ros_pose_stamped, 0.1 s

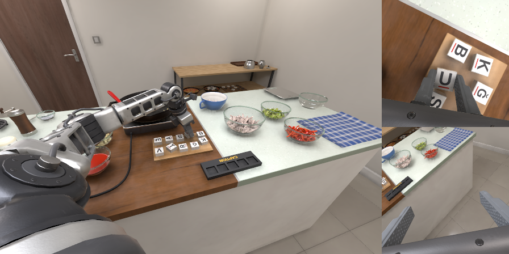R 277 -279 347, 75 33 -57, 38 -92 -4, 110. L 507 444 44, 32 -10 -94, -31 -95 0, 31. Base. Head 43 33. Camera 106 61 430, 61 57 -54, 68 -73 0
right_pose: {position: {x: 0.2771, y: -0.2787, z: 0.3468}, orientation: {x: -0.870, y: -0.162, z: -0.453, w: 0.108}}
right_gripper: {position: 0.1100}
left_pose: {position: {x: 0.5066, y: 0.4443, z: 0.0438}, orientation: {x: 0.973, y: -0.154, z: 0.170, w: 0.027}}
left_gripper: {position: 0.0309}
base: {forward: 0.0000, left: 0.0000, turn_left: 0.000}
head: {pan: 0.748, tilt: 0.575}

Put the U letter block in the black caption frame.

right_pose: {position: {x: 0.2769, y: -0.2790, z: 0.3468}, orientation: {x: -0.870, y: -0.162, z: -0.453, w: 0.108}}
left_pose: {position: {x: 0.5027, y: 0.4300, z: 0.0689}, orientation: {x: 0.963, y: -0.216, z: 0.161, w: 0.021}}
left_gripper: {position: 0.0243}
